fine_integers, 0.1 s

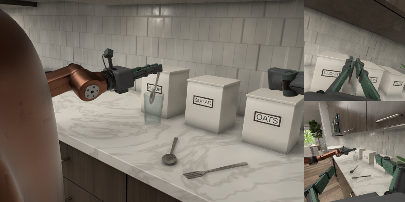R 504 -206 312, 52 85 -7, 84 -50 21, 138. L 842 334 210, 97 -21 13, -21 -98 0, 11. Camera 91 -266 352, 75 61 -26, 64 -77 4
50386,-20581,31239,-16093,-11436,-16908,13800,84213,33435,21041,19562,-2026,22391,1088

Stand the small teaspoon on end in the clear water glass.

50374,-20563,31259,-16086,-11437,-16917,13800,83938,33496,17299,19543,-2003,22418,22
